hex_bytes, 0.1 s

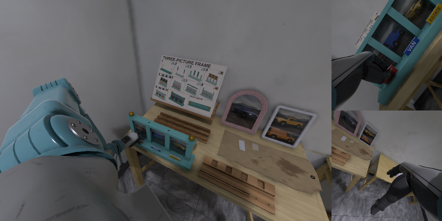R 483 322 -121, 0 100 0, 77 0 64, 96, tips 15 -12 123, 21 106 124, 4 106 125. L -162 617 475, 14 85 50, -58 48 -66, 0, tips 18 -53 119, 23 -66 125, 3 -64 126. Base. Head 51 39. Camera 665, 0 63 77, 100 0 0

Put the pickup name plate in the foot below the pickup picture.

80080080080080080000080080080080080080080080080080080080080D834816FEB800800800800800800800800800800800800800800
